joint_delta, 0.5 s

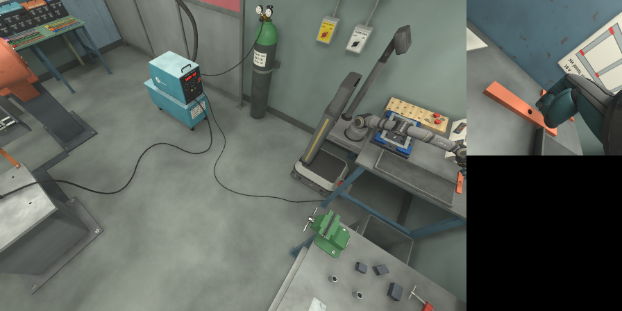R joints 37 52 55 62 -67 36 32, 711 -83 229, 24 -5 -97, 96 -13 25, 0, tips 18 37 68, 15 37 103, 5 37 63. Torso joints 391. Base. Camera -41 -1404 1325, -36 43 -83, 78 63 -2

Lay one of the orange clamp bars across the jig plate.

R399636586184613718171500t500501500i500501500m500500500 B500500500
